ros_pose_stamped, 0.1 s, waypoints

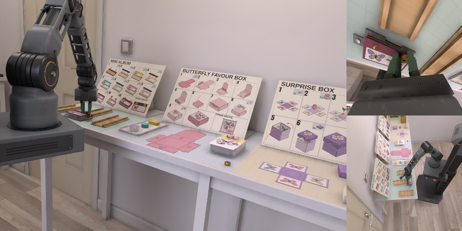R 363 283 39, 1 -1 -100, 84 -55 1, 19. Camera -195 -920 356, 66 71 -23, 74 -66 9
pose: {position: {x: 0.3630, y: 0.2830, z: 0.0388}, orientation: {x: 0.880, y: 0.475, z: 0.001, w: 0.007}}
gripper: {position: 0.0187}

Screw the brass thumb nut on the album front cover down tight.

pose: {position: {x: 0.3633, y: 0.2826, z: 0.0390}, orientation: {x: 0.874, y: 0.487, z: 0.001, w: 0.007}}
gripper: {position: 0.0147}
